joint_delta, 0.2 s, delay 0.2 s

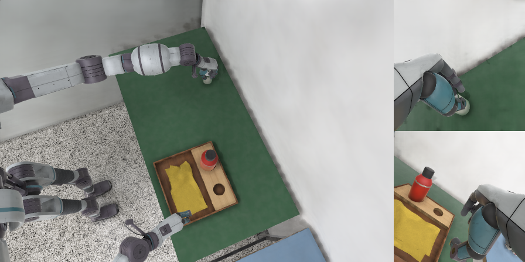R joints -10 83 -4 128 16 -37 67, 557 -402 211, 34 2 -94, 93 9 34, 38, tips 23 18 143, 23 98 145, 9 55 92. L joints 69 20 -43 48 36 -58 17, 972 250 140, 0 0 -100, -100 0 0, 15, tips 21 -42 153, 30 -76 156, 6 -78 154. Torso joints 557. Base. Camera 577 -435 1387, 16 31 -94, 92 -38 4

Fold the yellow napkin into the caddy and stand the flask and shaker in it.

R502500498499501500499501t499500500m500500500 L524492504467456483573534t500519500i500483499m500484500 B500500500
